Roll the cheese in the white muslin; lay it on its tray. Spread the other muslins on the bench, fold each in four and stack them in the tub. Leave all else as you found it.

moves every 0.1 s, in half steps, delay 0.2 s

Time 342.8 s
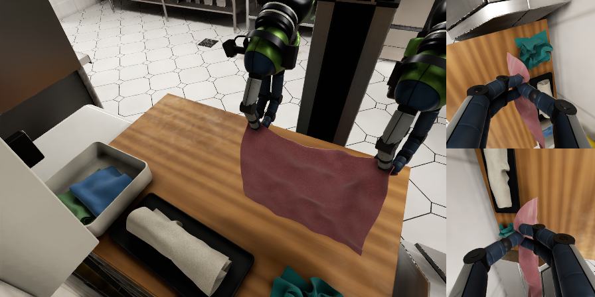C546 R510577339486594469553534578000t500494641i512506644m488506644e533591431 L555577313481594472425467442000t500505642i512494644m488494644e609594389

hold
hold
hold
hold
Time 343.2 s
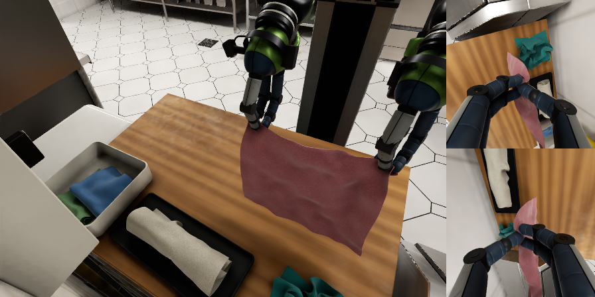C546 R510577339486594469553534578000t500494641i512506644m488506644e533591431 L555577313481594472425467442000t500505642i512494644m488494644e609594389

hold
hold
hold
hold
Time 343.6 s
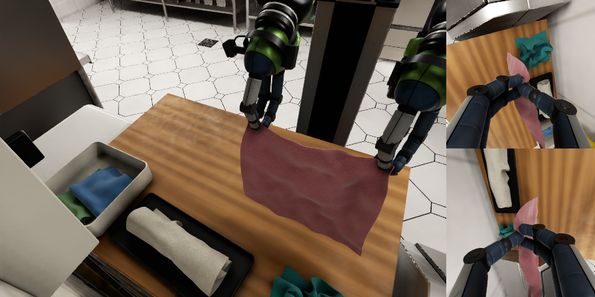C546 R510577339486594469553534578000t500494641i512506644m488506644e533591431 L555577313481594472425467442000t500505642i512494644m488494644e609594389

hold
hold
hold
hold
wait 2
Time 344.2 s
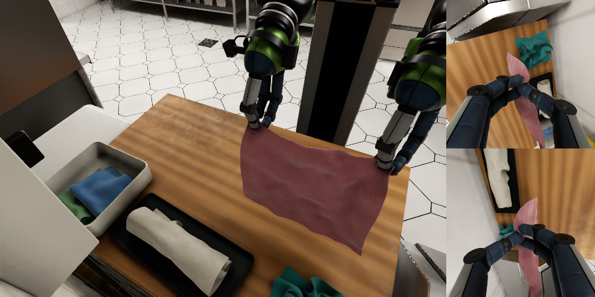C546 R510577339486594469553534578000t500494641i512506644m488506644e533591431 L555577313481594472425467442000t500505642i512494644m488494644e609594389

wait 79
R501508503 L502508501
R500518504502498501500 L503520499
R500534504 L504538498501498498500
R498546506504496500500 L506552499502496497500
R498558506506496502500 L507564497
R497564508506496502500 L507570500504496498500
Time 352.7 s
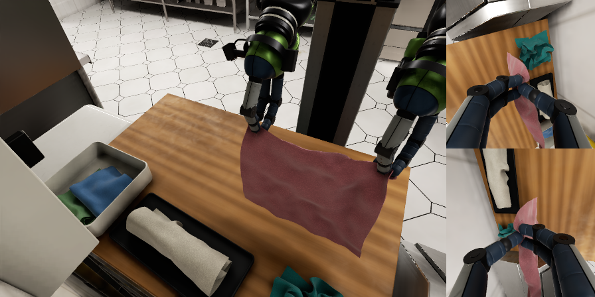C546 R510579339486594469553534578000t500494641i512506643m488506644e533592432 L555579313481594472426467442000t500505642i512494644m488494644e609595390

R500570514507496500500 L509574504505496496500
R506572520506496499500 L514574511507496497500
R512570529507496497500 L518570524507496497500
R515568536507496497500 L523566531507496497500
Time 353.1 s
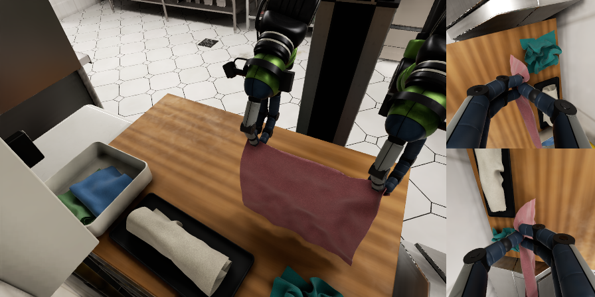C546 R510589340486595472551531580000t500494641i512506643m488506644e533595437 L556590313483595474426470439000t500505642i512494644m488494644e612598395

R521564542508496495500 L525562540507496497500
R523560546508496495500 L525560542507496497500
R525558547508496495500 L527556546508496495500
R525556549507496497500 L528554549508496495500
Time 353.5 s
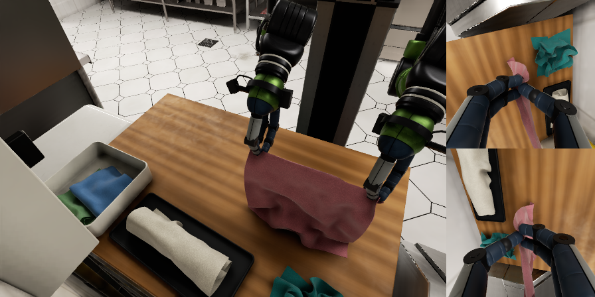C546 R512600344488596475549527583000t500494641i512506643m488506644e534599445 L559601316485596477427474437000t500505642i512494644m488494644e617601402

R527554551508496495500 L530552550508496495500
R529552552509496497500 L531552551509496497500
R529552552509496497500 L531552551509496497500
R529554552509496497500 L531552551509498497500
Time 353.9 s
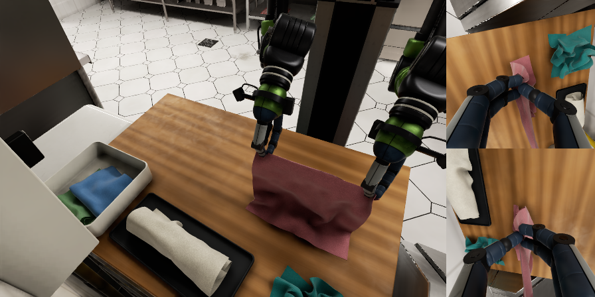C546 R516609352490597479548523585000t500494641i512506643m488506644e535602453 L563610324488597481428478434000t500505642i512494644m488494644e621604410

R529554552508496495500 L530552550509498494500
R529554552509496494500 L530552550509498494500
R529552552509498494500 L530552550509496494500
R528554553510498495500 L531552551510496495500
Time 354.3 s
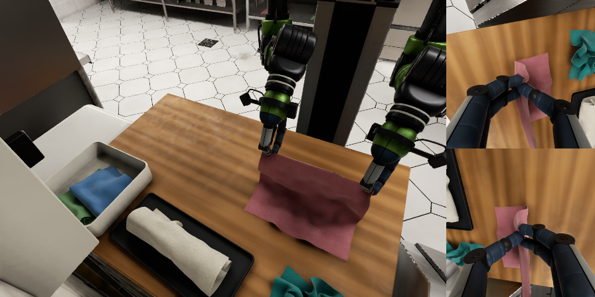C546 R520618360493598484547518587000t500494641i512506643m488506644e536605461 L568618331490598485429482432000t500505642i512494644m488494644e626606418

R528552553510498495500 L530550553510496495500
R529552554510496495500 L530550553510498495500
R529550554512496493500 L530548553512498493500
R531550555513496494500 L532548554513498491500
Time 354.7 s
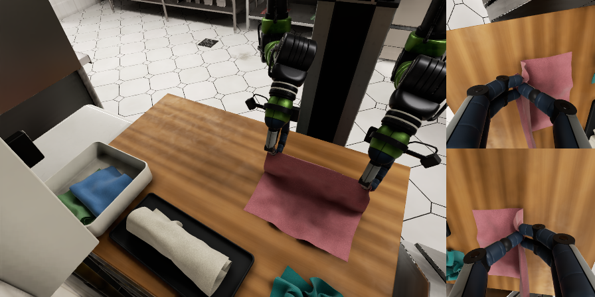C546 R525626368496599488546512588000t500494641i512506643m488506644e537606469 L573627339493599490430488430000t500505642i512494644m488494644e631607425

R531546555514496493500 L534546555514496493500
R531546555515496491500 L534544555515496491500
R529544554516496489500 L532542554515498491500
R527540551515498491500 L528540549515498491500
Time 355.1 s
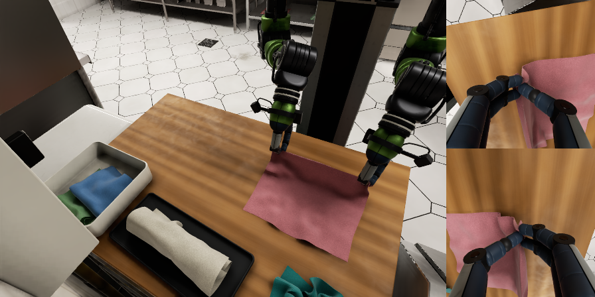C546 R529634376499600495544505590000t500494641i512506643m488506644e537607476 L577634348497600497430495428000t500505642i512494644m488494644e635607432

R522534543514500493500 L525534540514500493500
R517526532512500493500 L518526531512500493500
R511516519 L513516520
R505508510
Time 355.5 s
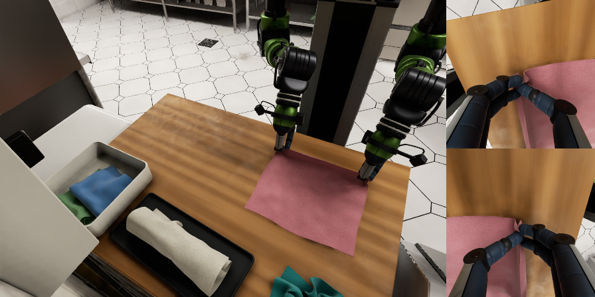C546 R534641384504600503543495590000t500494641i512506643m488506644e537607481 L582641356501600505431504427000t500505642i512494644m488494644e638607436

hold
hold
hold
hold
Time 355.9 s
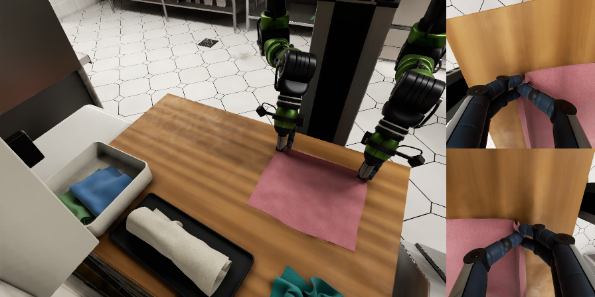C546 R535643386506600506543492590000t500494641i512506643m488506644e537607482 L583643358503600508431508428000t500505642i512494644m488494644e638607437

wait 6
R499504502499500502500 L500502500497500501500
R498508499498500503500 L499506497
R497512498497500505500 L499510497494500501500
R497514498497500505500i500486494 L498512496494500501500
R497516498494500506500 L498514496493500500500
R498516499t500515492i500488495m500487494 L497512498492500502500t500484491i500513493m500514493
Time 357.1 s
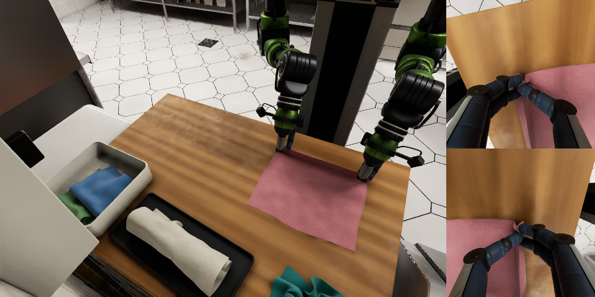C546 R535644386505600506543493590000t500494641i512506643m488506644e537607482 L583644358503600507431507428000t500505642i512494644m488494644e638606438

R498512499494500506500t500512494i500491496m500490495 L498508499492500505500t500489495i500509496m500509496
R499506502491500506500t500511495i500492497m500491496 L501502503491500506500t500492496i500507497m500508497
R501502503490500508500t500506498i500496499m500495498 L502500504491500506500t500495498i500504498m500504498
R502500504488500507500t500497502i500504502m500503501 L501500506490500508500t500504502i500496501m500497501
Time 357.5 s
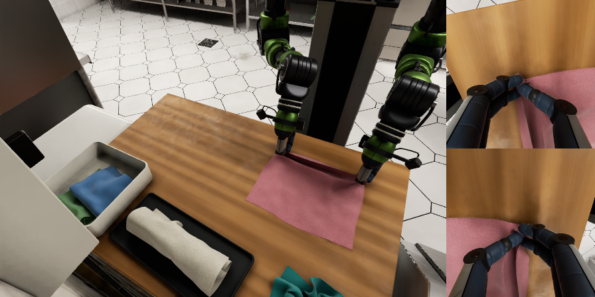C546 R535646385503600503543496590000t500494641i512505644m488506644e537607484 L582646357502600503431504427000t500505642i512494644m488494644e639606439

R501500506488500507500t500490504i500509503m500508502 L501500506490500508500t500510503i500491502m500492502
R503500507487500506500t500489504i500510503m500509502 L501498506489500510500t500511503i500491502m500491502
R505498510486500507500t500488503i500514503m500512502 L505498510488500511500t500514503i500490502m500490502
R507498514484500506500t500492501 L509498515487500513500t500511502m500491501
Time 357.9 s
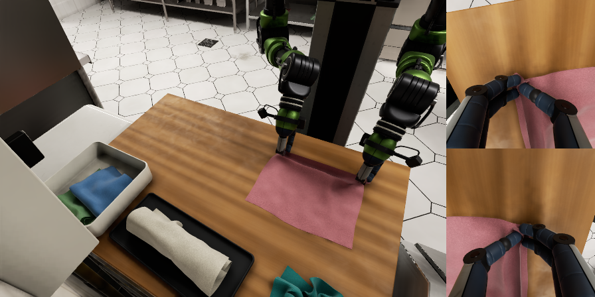C546 R534646385499600498543503590000t500491644i512507645m488509645e536607487 L582646357498600498431497427001t500508643i512490645m488491645e642606442

R509500523484500506500t500494500i500512501m500511501 L513498520487500513500t500510501i500491501m500490501
R512500526484500506500t500498499i500511501m500510501 L515498524488500511500t500504500i500491500m500490500
R512500529486500507500i500511501m500510501 L516498527488500511500t500500499i500491500m500491500
R512500529488500507500t500499500i500510501m500509501 L519500526489498510500i500492501m500492501
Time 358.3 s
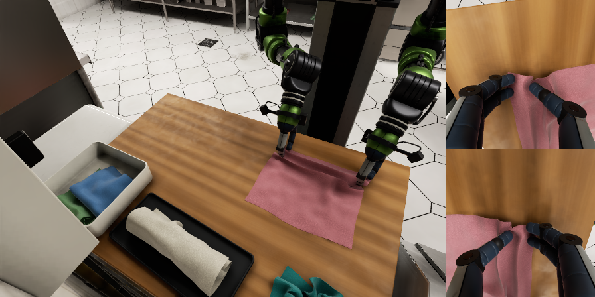C546 R535645386495599490543511590022t500479646i512517646m488518646e536607492 L583645358492599491432488428023t500523646i512483646m488482646e645604448

R512500529491500506500t500499500i500508501 L519500526i500497501m500496501
R513502528493500503500 L517500525494498506500t500496499i500503500m500503500
R510504521i500504501m500504501 Lt500491498i500508499m500507499
R506504513i500503501m500503501 L507500512t500488496i500510497m500510498
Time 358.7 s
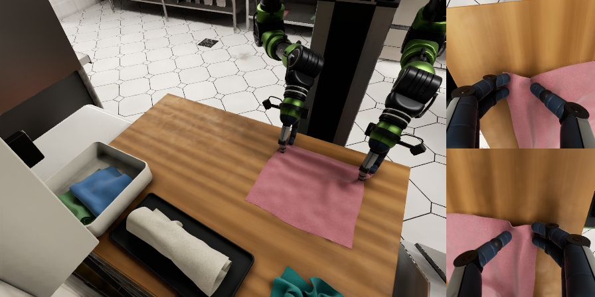C546 R537645390492598483543519588030t500478646i512525646m488525646e534606500 L586645362487598486433481429030t500523645i512476646m488476646e649602456

Ri500502501m500502501 Lt500503501i500499501m500499501
Ri500501501m500501501
Ri500501502
Ri500500502m500500502
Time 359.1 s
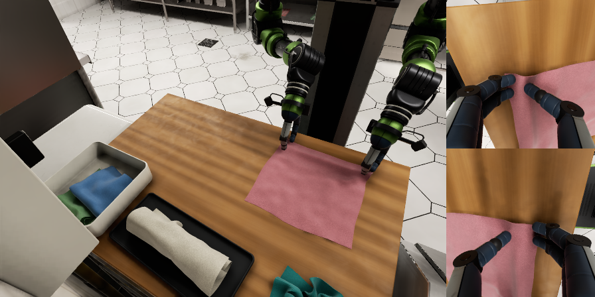C546 R538644393491598481543521588030t500477646i512525646m488525646e533605502 L587645364486598484433479429014t500514643i512484645m488483645e651600459

Li500498500
Ri500500501m500500501 Li500498500
R500500500 L500496500i500498500m500498500
R500496500m500500501 L500492500i500498500
R502490501i500500501m500500501 L502486501
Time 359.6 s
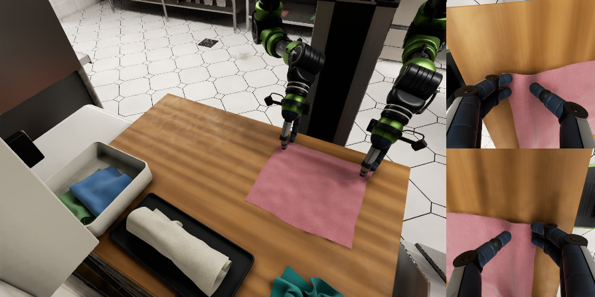C546 R538644393491598481543521588029t500477646i512523647m488523647e533605503 L587645364486598484433478429025t500522645i512479646m488479646e651600459

R502486501t500499500i500501500m500501500 L502484501t500501500
R500480500500500500500i500499499m500500499 L500480500503502499500
R499474497504500498500t500498500i500501499m500501499 L497476498504502498500t500503500i500498500m500498500
R494466491508500495500t500498500i500501499m500501499 L492466490508502495500
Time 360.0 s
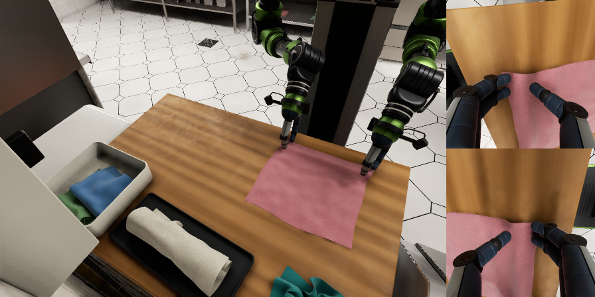C546 R538643393491598481543521588029t500477646i512524648m488523648e533605503 L587643364486598484433479429027t500522645i512478646m488478646e651600459

R487460482512500493500t500497500i500503500m500503500 L487460482512500493500t500504500i500497500m500497500
R476462470514502493500i500502500m500502500 L479462470514500490500
R465468461515506491500t500497500i500503500m500503500 L470468462514500485500t500503500i500497500m500497500
R455478455516508494500 L463476455511500483500
